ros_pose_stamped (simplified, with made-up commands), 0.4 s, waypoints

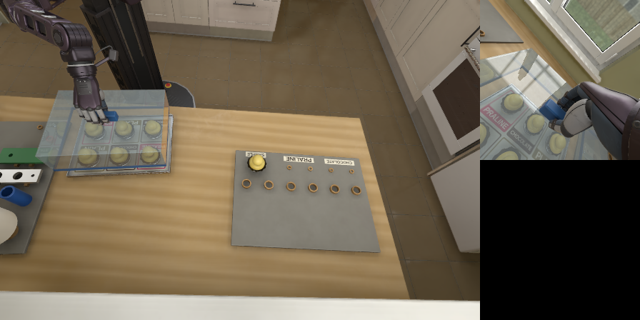R 513 -540 200, 0 0 -100, 68 -74 0, 15, tips 13 25 104, 18 53 105, 3 53 105, -10 52 102, -22 51 92. Base. Camera 1041 -722 770, -21 44 -87, 84 54 7
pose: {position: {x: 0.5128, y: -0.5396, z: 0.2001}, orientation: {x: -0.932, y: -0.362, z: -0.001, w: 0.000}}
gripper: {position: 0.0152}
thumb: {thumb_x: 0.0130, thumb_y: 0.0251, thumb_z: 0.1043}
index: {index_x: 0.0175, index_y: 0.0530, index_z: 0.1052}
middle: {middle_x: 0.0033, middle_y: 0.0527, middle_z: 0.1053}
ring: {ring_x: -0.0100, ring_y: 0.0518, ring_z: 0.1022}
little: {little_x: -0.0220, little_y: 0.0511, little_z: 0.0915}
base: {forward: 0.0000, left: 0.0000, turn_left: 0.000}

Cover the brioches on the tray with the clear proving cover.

pose: {position: {x: 0.5120, y: -0.5400, z: 0.2030}, orientation: {x: -0.932, y: -0.362, z: -0.001, w: 0.001}}
gripper: {position: 0.0004}
thumb: {thumb_x: 0.0112, thumb_y: 0.0491, thumb_z: 0.0943}
index: {index_x: 0.0170, index_y: 0.0401, index_z: 0.1003}
middle: {middle_x: 0.0036, middle_y: 0.0468, middle_z: 0.1030}
ring: {ring_x: -0.0097, ring_y: 0.0473, ring_z: 0.1013}
little: {little_x: -0.0215, little_y: 0.0503, little_z: 0.0913}
base: {forward: -0.0207, left: 0.0324, turn_left: -0.026}
